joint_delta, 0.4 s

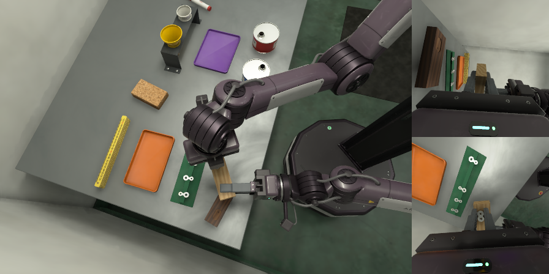R joints 35 -6 10 75 -29 -112 -52, 602 -207 143, 0 1 -100, -96 28 1, 15. L joints 21 1 -55 65 21 6 -68, 619 -131 116, 86 -52 0, 0 0 100, 20. Torso joints 835. Camera 655 -57 764, -10 -32 -94, -85 52 -9

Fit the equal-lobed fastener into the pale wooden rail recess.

R493502496502496509500498 L500500500500500500500480
